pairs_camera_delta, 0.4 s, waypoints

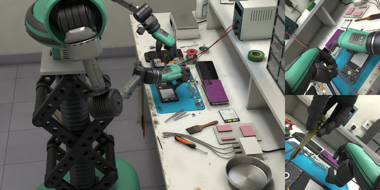R 173 -51 1919, 59 52 61, 74 -66 -15, 15, tips 17 26 106, 17 68 108, 7 44 74, -10 40 66, -21 39 59. L 97 -149 1942, -1 80 59, -96 -16 21, 5, tips 15 -37 124, 24 -56 125, 6 -57 124, -10 -43 56, -22 -42 51. Base. Camera 1888, -1 -81 -58

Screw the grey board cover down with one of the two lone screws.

R: position x=+0 y=+0 z=+0 grip=+1 thumb thumb_x=+0 thumb_y=-1 thumb_z=+0 index index_x=+0 index_y=+0 index_z=+0 middle middle_x=+0 middle_y=+0 middle_z=+0 ring ring_x=+0 ring_y=+0 ring_z=+0 little little_x=+0 little_y=+0 little_z=+0 | L: position x=+1 y=+0 z=+3 rotation rx=-0.4 ry=+36.7 rz=+26.8 grip=-5 thumb thumb_x=+1 thumb_y=-12 thumb_z=-4 index index_x=-1 index_y=+6 index_z=-2 middle middle_x=+0 middle_y=+6 middle_z=-2 ring ring_x=+0 ring_y=+1 ring_z=+0 little little_x=+0 little_y=+0 little_z=+0 | base forward=+0 left=+0 turn_left=+0.0
